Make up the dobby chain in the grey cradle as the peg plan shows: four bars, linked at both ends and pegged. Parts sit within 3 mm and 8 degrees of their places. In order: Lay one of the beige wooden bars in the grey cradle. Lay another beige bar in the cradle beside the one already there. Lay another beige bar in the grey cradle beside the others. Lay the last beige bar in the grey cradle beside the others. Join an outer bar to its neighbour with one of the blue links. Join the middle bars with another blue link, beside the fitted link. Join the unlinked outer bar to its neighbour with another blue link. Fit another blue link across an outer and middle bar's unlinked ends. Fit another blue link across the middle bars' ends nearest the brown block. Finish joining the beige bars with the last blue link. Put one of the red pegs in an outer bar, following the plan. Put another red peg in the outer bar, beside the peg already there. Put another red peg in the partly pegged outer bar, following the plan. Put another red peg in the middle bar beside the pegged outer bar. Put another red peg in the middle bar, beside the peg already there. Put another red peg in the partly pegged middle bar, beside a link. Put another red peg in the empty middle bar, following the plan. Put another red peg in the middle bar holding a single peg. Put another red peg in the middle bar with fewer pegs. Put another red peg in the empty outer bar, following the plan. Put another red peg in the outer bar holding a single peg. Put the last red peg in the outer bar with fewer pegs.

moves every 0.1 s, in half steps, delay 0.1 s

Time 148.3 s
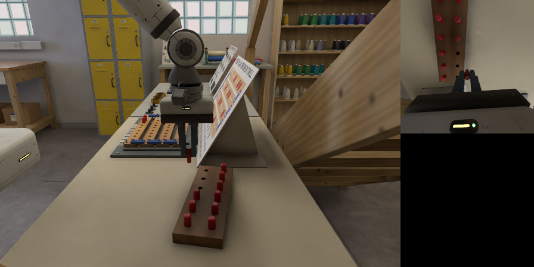C521 R493565395500600500400500503012e424445387

R439496597
R439500597
R439500597
R438500599
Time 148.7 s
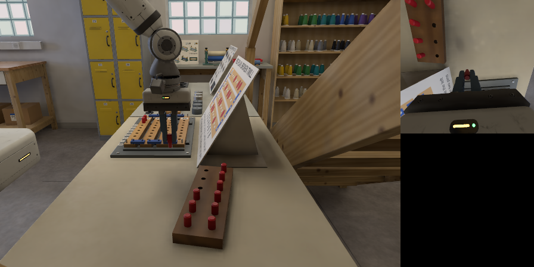C521 R480565415500600500400500503012e417441397

R438500599
R439500597
R441500598
R439500597
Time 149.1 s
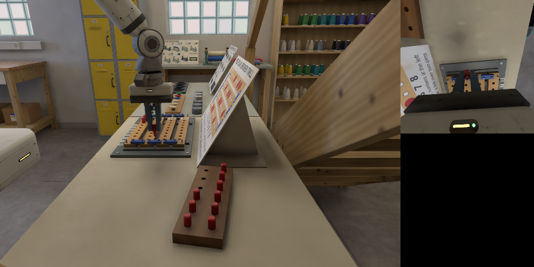C521 R467565436500600499400500503012e410439406

R438500599
R439502597
R440508595
R449520581
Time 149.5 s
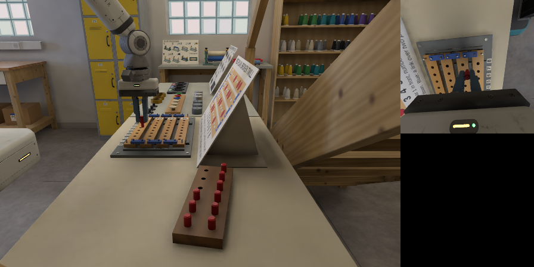C521 R454565457500600499400500503012e404438416

R460530563
R479532534
R495526514
R500516500
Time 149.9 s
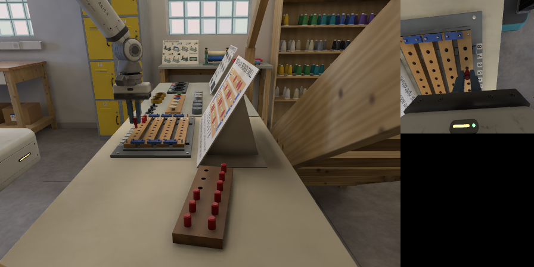C521 R447571468500600499400500503012e403442425

R501508498
hold
hold
R500500500
hold
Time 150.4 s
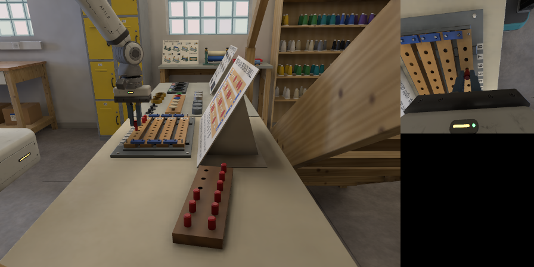C521 R447573468500600500400500503012e404443426

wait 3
R500502500
R500508500
R500510500
R500512500
R500512500
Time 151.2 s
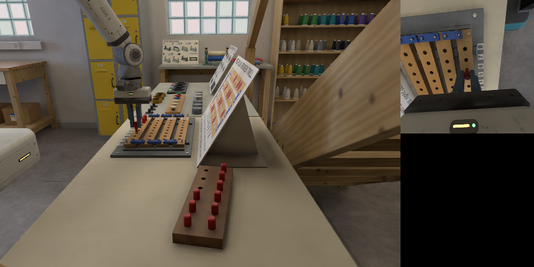C521 R447574468500600500400500503012e404444426

R500512500
R500510500
R500510500
R500512500
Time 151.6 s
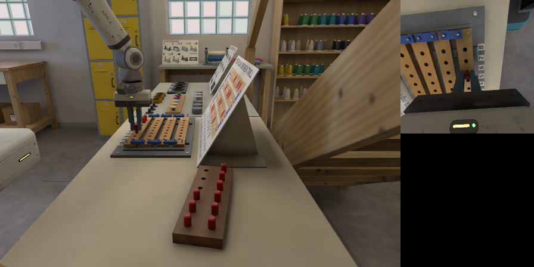C521 R447577468500600500400500503012e405445427

R500512500
R498508499
R498504499
hold
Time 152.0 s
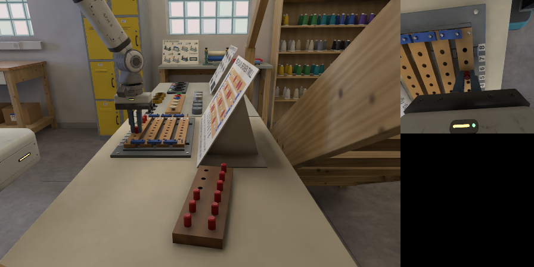C521 R447579468500600500400500503012e406446428

hold
R500500500
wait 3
R500500500500500500514
R500502500500500500510
hold
R500504500
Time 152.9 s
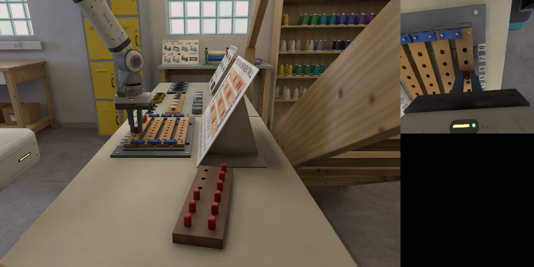C521 R447579468500600500400500503019e406446428

hold
hold
hold
R500476497
R504454491
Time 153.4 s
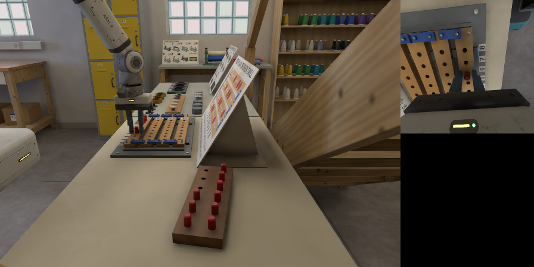C521 R447579468500600500400500503022e407446429

R525454464
R545468437
R560484420
R562492414
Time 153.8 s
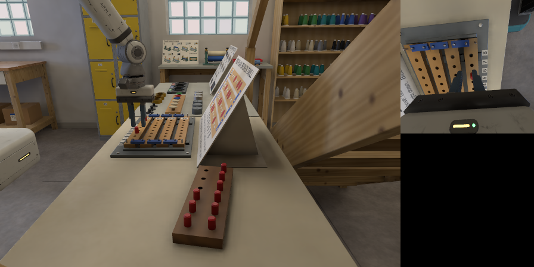C521 R452571461500600500400500503022e405442421

R564498413
R564498413
R564500413
R564500413
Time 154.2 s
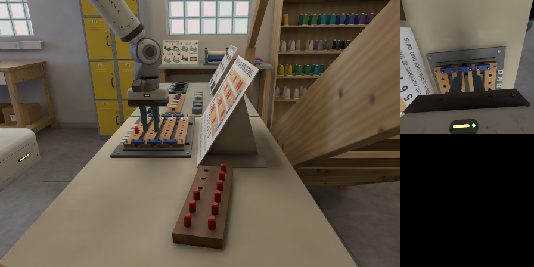C521 R466570442500600500400500503022e412441412

R564500413
R562500414
R562498414
R562500414
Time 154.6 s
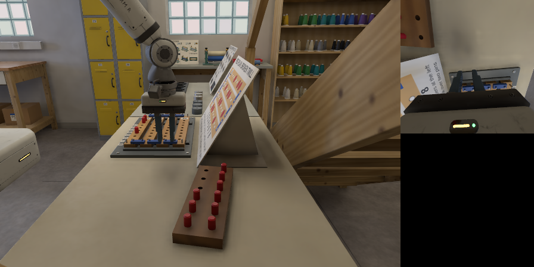C521 R479570424500600500400500503022e418443403

R564500413
R564500413
R564500413
R562498414
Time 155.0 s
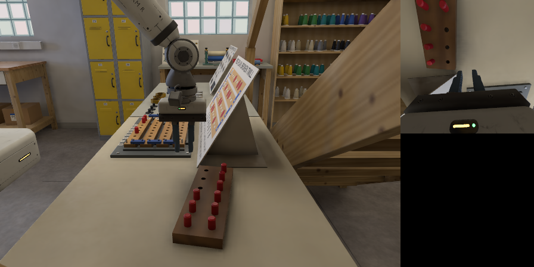C521 R492570406499600500400499503022e426447394

R562500414
R561502416
R553504427
R541506443
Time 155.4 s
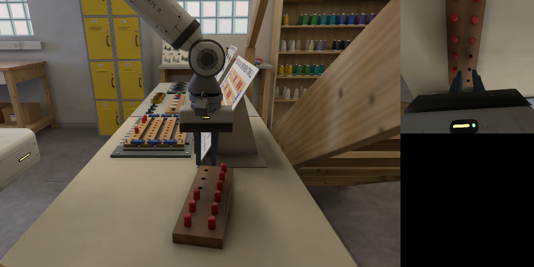C521 R505570388499600500400499503022e433453385

R523510467
R510512487
R501512498
hold
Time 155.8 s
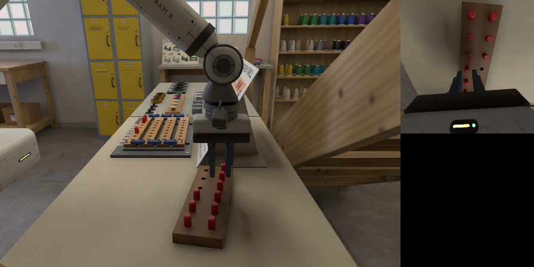C521 R511573380499600500400499503022e437458381

R499502502
hold
R500500500
hold
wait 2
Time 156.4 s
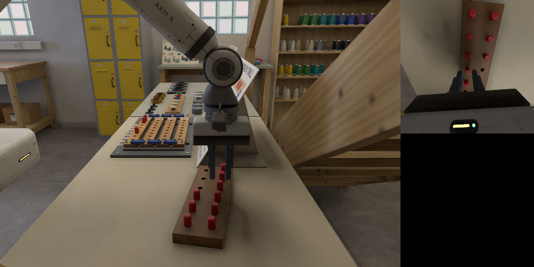C521 R511573380500600500400500503022e437458381

R500514500
R500528500
R500534500
R499528502
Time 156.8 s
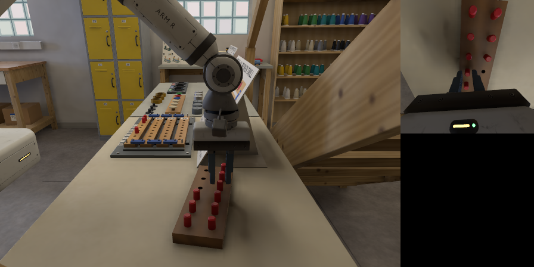C521 R511577380500600500400500503022e438459381

R499516502
hold
hold
R500500500500500500478
hold
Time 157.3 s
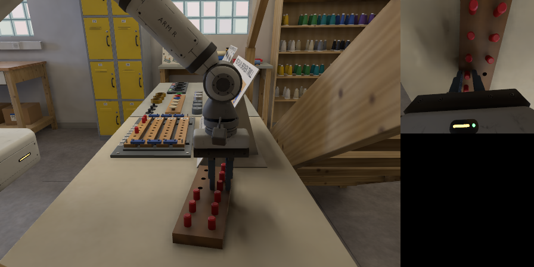C521 R511580380500600500400500503022e440461381

hold
hold
hold
hold
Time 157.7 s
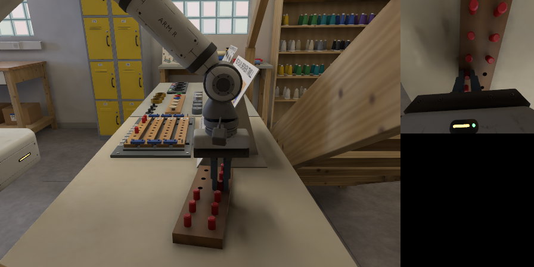C521 R511580380500600500400500503012e440462381

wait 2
R498474499
R498448503
R487432528
R473436555
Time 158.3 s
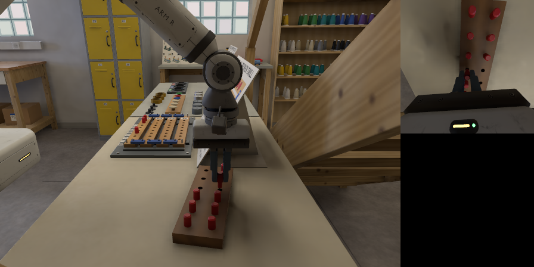C521 R511573380500600500400500503012e437459381

R463454579
R454474593
R452490599
R453496602
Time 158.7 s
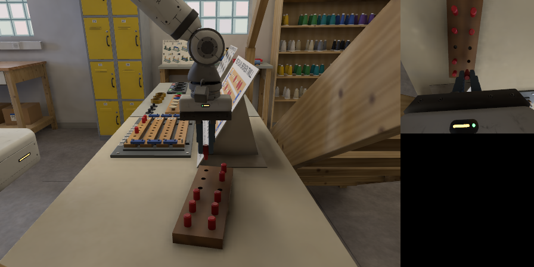C521 R503565398500600500400500503012e430450389

R451500601
R451500601
R451500601
R454500601
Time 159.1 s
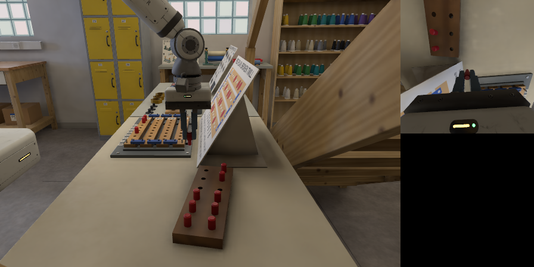C521 R493565419500600500400500503012e424447399

R454500601
R454500601
R451500601
R451500601
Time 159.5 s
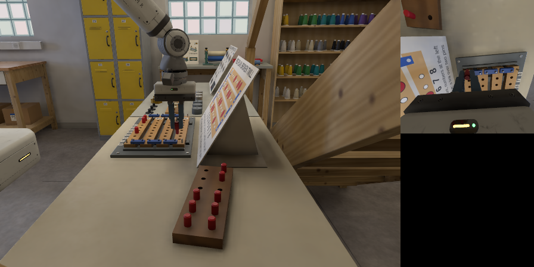C521 R483565440500600499400500503012e419446409

R451500601
R452500599
R452498599
R453500602
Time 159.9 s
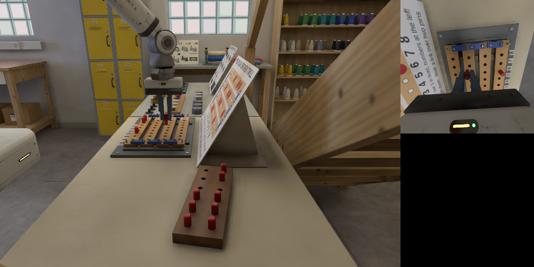C521 R473565462500600499400500503012e414446420

R451504601
R454510598
R463520579
R474532558
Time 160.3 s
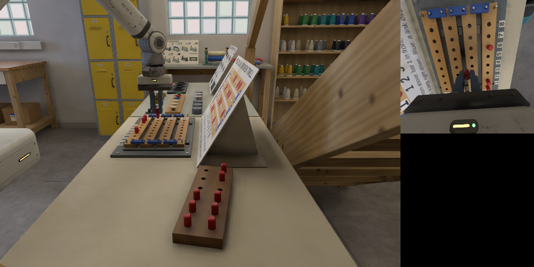C521 R463567482500600499400500503012e410450430

R486532532
R494524511
R500514500
R500508497
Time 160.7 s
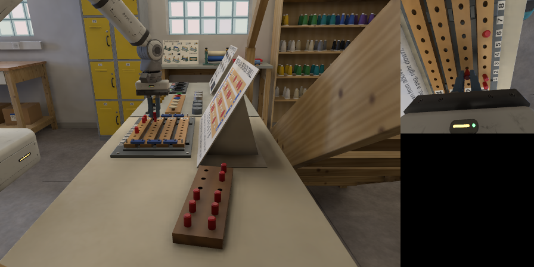C521 R460572488500600500400500503012e410454436

hold
R500500500
hold
hold
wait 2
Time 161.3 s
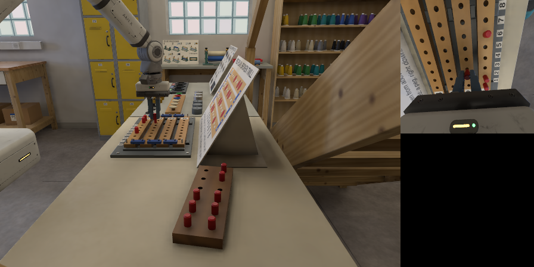C521 R460573488500600500400500503012e411455437

hold
R500502500
R500506500
R501510498
R501512498
R500512500
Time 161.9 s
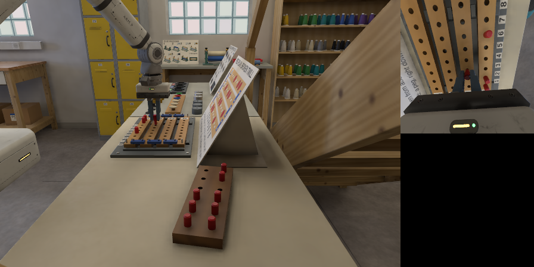C521 R461575488500600500400500503012e411455437

R500510500
R500510500
R498510499
R498512499
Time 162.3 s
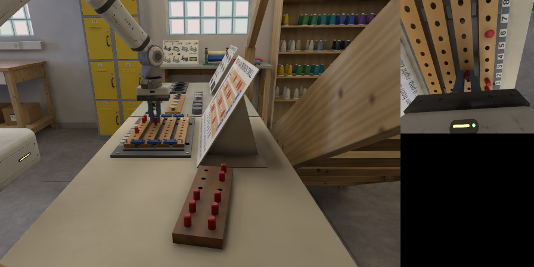C521 R461577488500600500400500503012e412456438

R500512500
R500508500
R500504500
hold
hold
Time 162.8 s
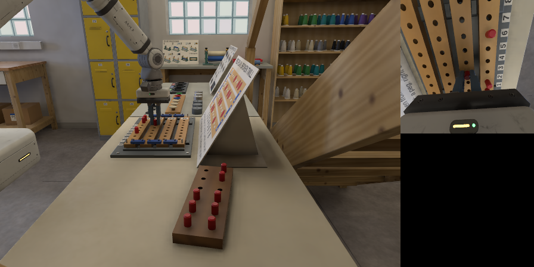C521 R460579488500600500400500503012e412457438

R500500500
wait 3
R500500500500500500515
R500502500500500500510
hold
hold
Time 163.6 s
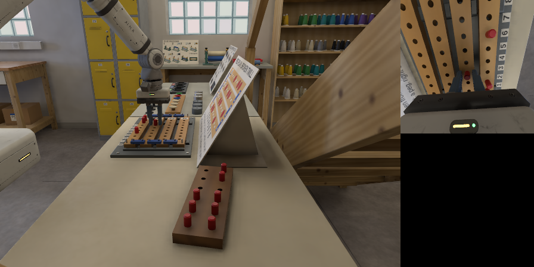C521 R460579488500600500400500503022e412457438

R500500500
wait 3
R500476497
R502454491
R513452460
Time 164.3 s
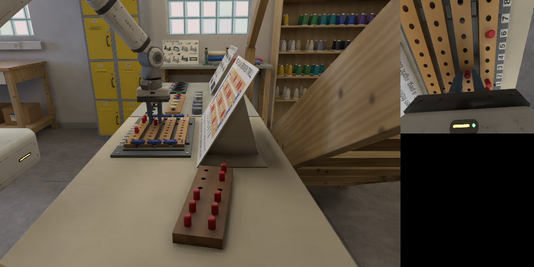C521 R461576488500600500400500503022e412457438

R525468424
R533484400
R534492395
R533498397
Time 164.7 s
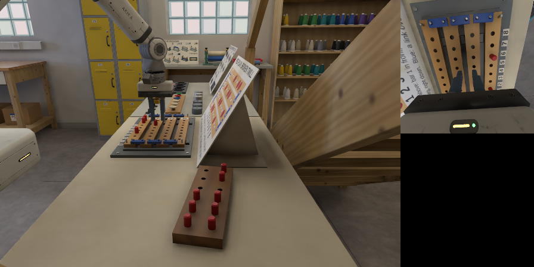C521 R466570471500600500400500503022e412450428

R533500397
R534500395
R534498395
R533500397
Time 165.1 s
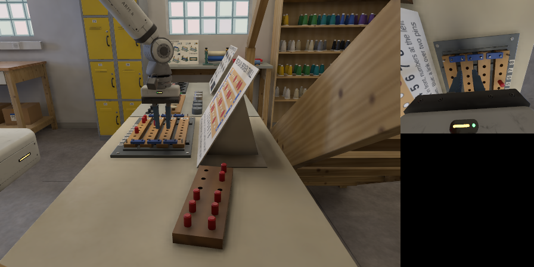C521 R473570450500600500400500503022e415446417

R533500397
R534500395
R534498395
R534500395
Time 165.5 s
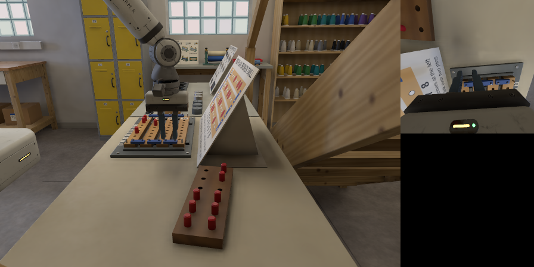C521 R480570428500600500400500503022e419444406

R533500397
R536500397
R536498397498500499500
R533500397
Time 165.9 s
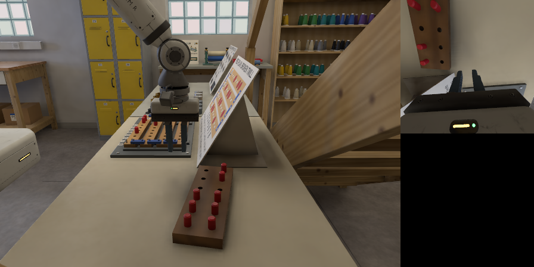C521 R487570406500600501400500503022e422445395

R533500397
R533500397
R532502399
R529504412
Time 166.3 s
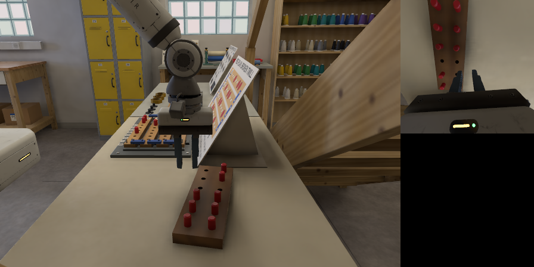C521 R494570384500600500400500503022e426447385

R522506431
R513510460
R505514484
R501512496
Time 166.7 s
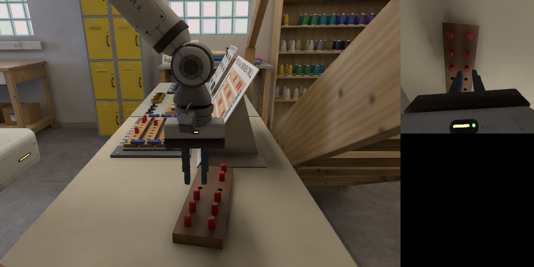C521 R498572372500600500400500503022e429450377

R500508500
hold
hold
hold
hold
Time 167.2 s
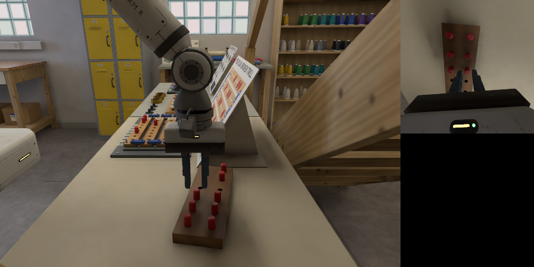C521 R498574371500600500400500503022e430451377

hold
R500512500
R499526502
R500534503
R500530500
R500516500
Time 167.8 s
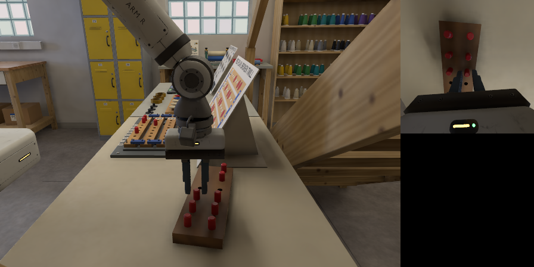C521 R498578372500600500400500503022e432453377

hold
hold
R500500500500500500478
hold
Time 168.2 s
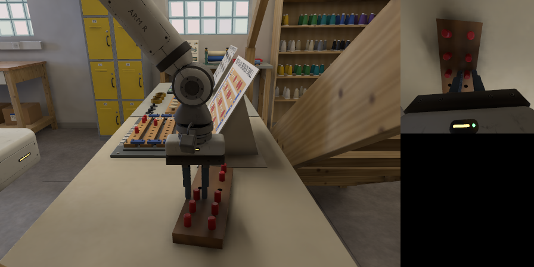C521 R498580372500600500400500503022e433454377

hold
hold
hold
hold
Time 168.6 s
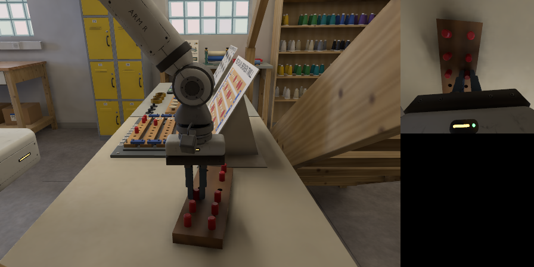C521 R498580372500600500400500503013e433454377

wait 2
R500476500
R498452503
R488434526
R480434553
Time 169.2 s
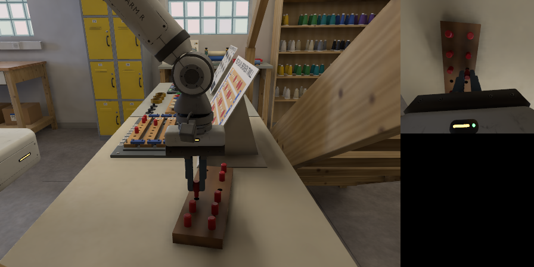C521 R498574372500600500400500503013e431452377

R473450580
R466472595
R464490601
R464498603
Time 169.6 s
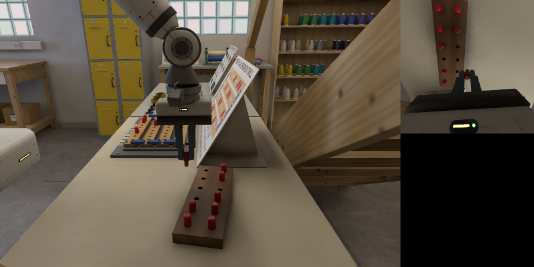C521 R492565389500600499400500503012e423444385

R464500603
R464500603
R463500602
R463500602
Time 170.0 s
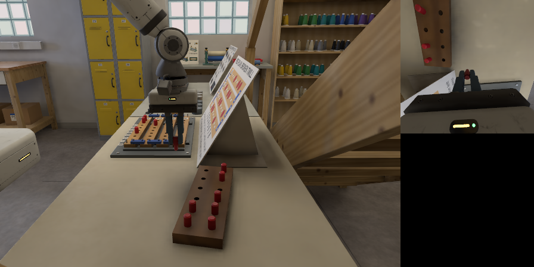C521 R484565411500600499400500503012e419442395

R464500603
R464500603
R464500603
R464500601
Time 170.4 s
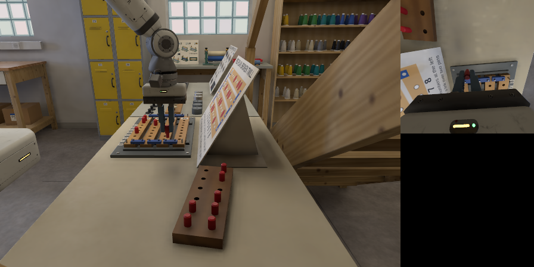C521 R477565433500600499400500503012e415442405

R464498601
R463498602
R463500602502500501500
R464500603
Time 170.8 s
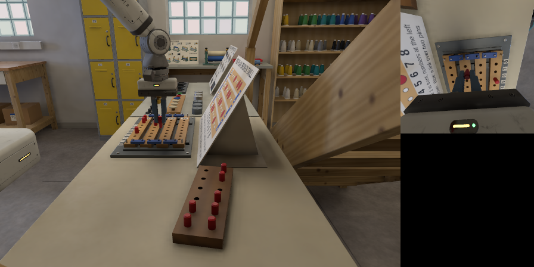C521 R469565455500600499400500503012e412443416

R466506602
R465510599
R473522580
R481532556
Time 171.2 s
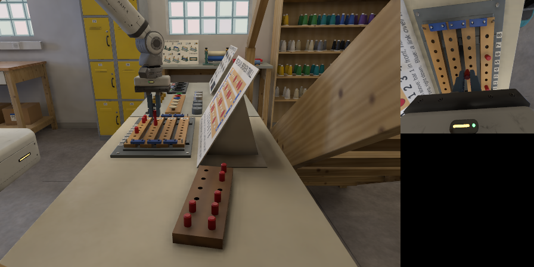C521 R462566476500600499400500503012e409447427

R491532528
R497522510
R500512500
R500506497
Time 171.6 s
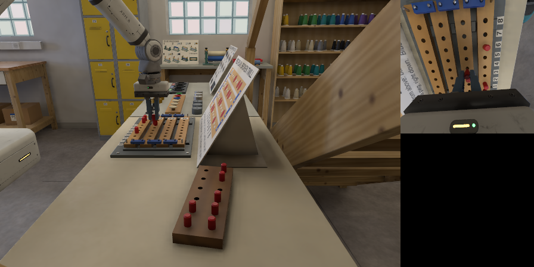C521 R460572481500600500400500503012e410451433

hold
hold
R500500500
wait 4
R500502500
R500506500
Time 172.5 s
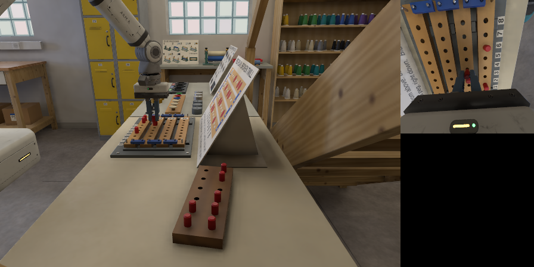C521 R460573481500600500400500503012e410452433

R500510500
R500510500
R498510499
R498508499
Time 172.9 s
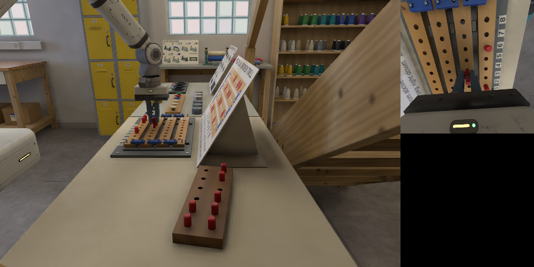C521 R460575481500600500400500503012e411452433

R500508500
R500510500
R500510500
R500510500
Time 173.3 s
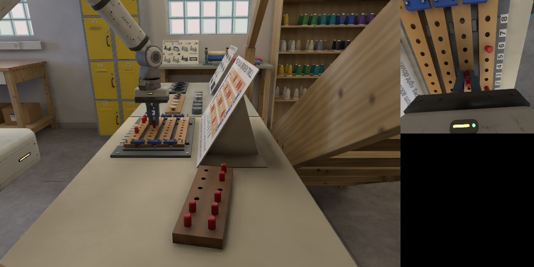C521 R460577481500600500400500503012e412453434

R500508500
R500508500
R500508500
hold
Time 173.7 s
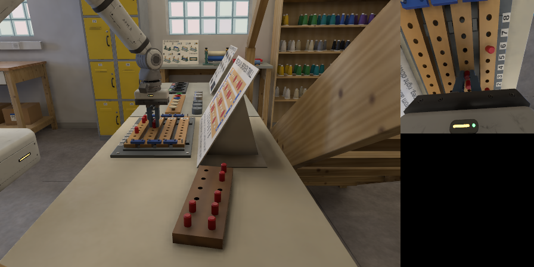C521 R460579481500600500400500503012e412454435

hold
R500500500
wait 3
R500500500500500500514
R500502500500500500509
